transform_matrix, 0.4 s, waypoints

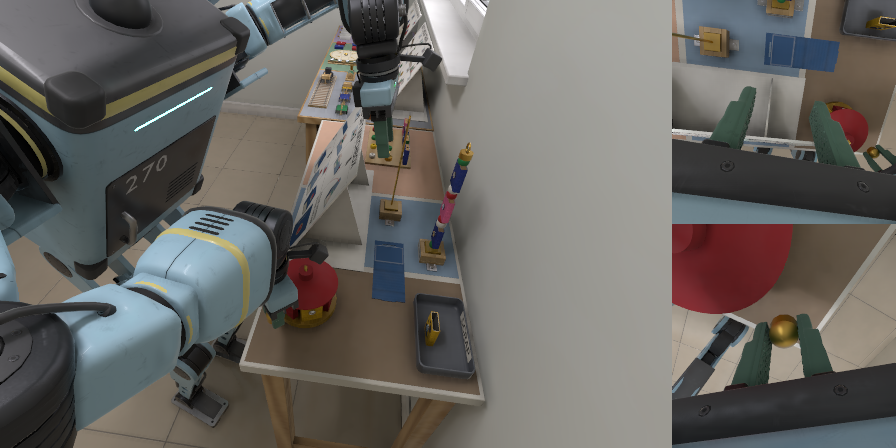R 369 -107 79, 1 1 -100, 83 -56 0, 25. L 462 181 297, 23 4 -97, 14 -99 -1, 51. Base. Camera 571 -389 614, -24 69 -68, 93 37 5
right matrix: 0.565 0.825 0.006 0.369 0.825 -0.565 0.008 -0.107 0.010 0.001 -1.000 0.079; gripper: 0.025
left matrix: 0.963 0.143 0.227 0.462 0.137 -0.990 0.039 0.181 0.231 -0.007 -0.973 0.297; gripper: 0.051
base: 0.000 0.000 0.000

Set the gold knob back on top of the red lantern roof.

right matrix: 0.335 0.942 -0.002 0.382 0.942 -0.335 0.007 -0.041 0.005 -0.004 -1.000 0.140; gripper: 0.000
left matrix: 0.964 0.137 0.226 0.462 0.133 -0.991 0.031 0.181 0.229 0.000 -0.974 0.296; gripper: 0.052
